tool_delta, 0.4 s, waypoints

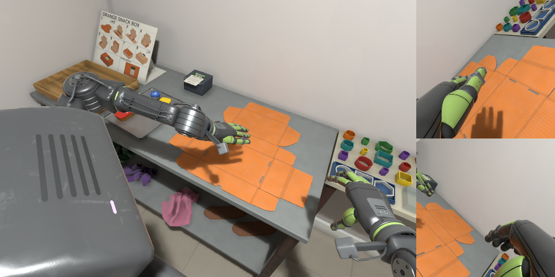R 323 474 283, -1 88 47, 10 -47 88, 95, tips 15 -8 124, 21 101 125, 4 103 125, -12 103 122, -28 100 105. L 85 557 501, 10 99 7, -77 12 -63, 28, tips 55 -104 74, 26 -139 102, 5 -154 102, -17 -145 97, -39 -121 88. Base. Camera 1564, 4 70 71, 100 -6 0

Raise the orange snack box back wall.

R499536546475508478495t500502500i500499500m500498500r500498500l500499500 L459484564507502519501t501501500i500498497m500500500r500500500l499498497 B500500500
